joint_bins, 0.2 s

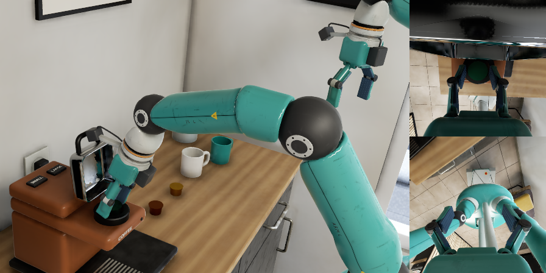R joints -59 26 59 -11 112 56, 299 52 1338, 0 0 -100, 0 -100 0, 96. L joints 23 14 89 -24 50 12, 503 477 1105, 31 15 -94, 45 -89 0, 49. Torso joints 592. Camera -210 886 1659, 68 -60 -43, -62 -78 11

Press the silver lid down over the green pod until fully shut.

128 128 128 128 128 128 255 128 128 128 128 128 128 131 128
